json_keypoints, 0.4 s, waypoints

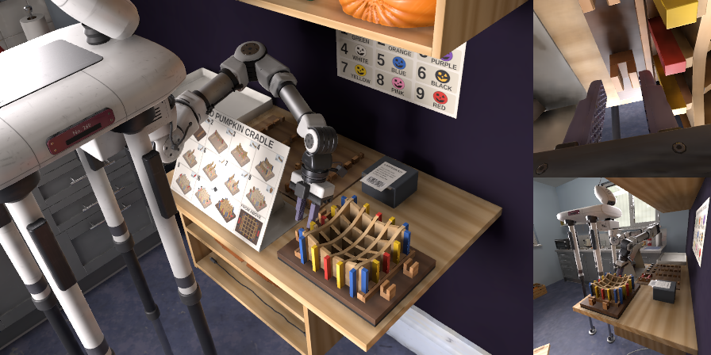R 407 -331 88, -33 2 -94, -8 -100 0, 32. Base. Camera -325 -1027 1034, 52 59 -62, 68 -72 -11
{"arm": {"points": [447.1, -333.9, 201.3, 409.2, -305.1, 88.1, 405.0, -356.9, 88.3]}, "base": [0.0, 0.0, 0.000]}

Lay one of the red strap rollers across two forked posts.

{"arm": {"points": [475.8, -316.8, 224.1, 449.8, -287.5, 107.8, 433.6, -336.2, 110.5]}}
